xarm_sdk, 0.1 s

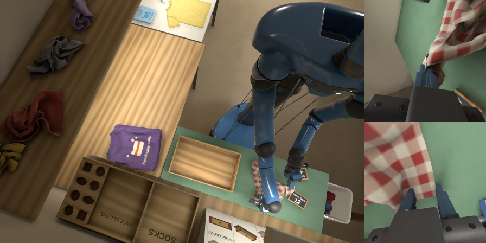R 596 79 15, 0 0 -100, 95 32 1, 42. L 456 203 128, 72 31 -62, -57 -25 -79, 3. Base. Camera 611 -430 1398, -25 -8 -96, -32 95 0
right.set_servo_cartesian([596.4, 79.4, 15.4, 179.7, 0.0, 108.8])
right.set_gripper_position(379)
left.set_servo_cartesian([455.9, 203.0, 128.0, -128.2, -0.1, -66.5])
left.set_gripper_position(23)
base.move(0.0, 0.0, 0.0)

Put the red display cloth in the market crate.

right.set_servo_cartesian([596.2, 79.3, 13.0, 179.8, 0.0, 108.8])
left.set_servo_cartesian([455.9, 203.0, 127.9, -128.2, 0.0, -66.6])
left.set_gripper_position(2)
base.move(0.1, -0.1, 0.0)
